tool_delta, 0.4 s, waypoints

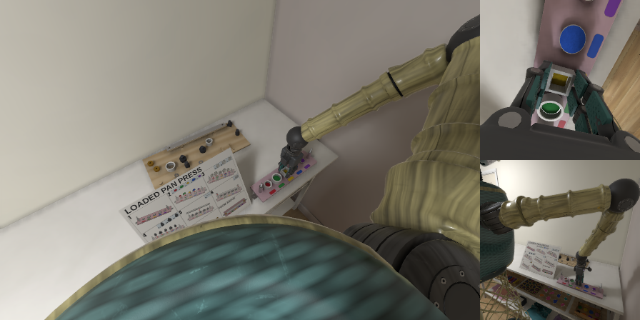R 223 804 519, 0 100 1, 60 0 -80, 37. Base. Head -20 54. Camera 852, 0 81 58, 100 0 0

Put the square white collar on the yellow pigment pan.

R501500503500500500494 B500500500 E500500
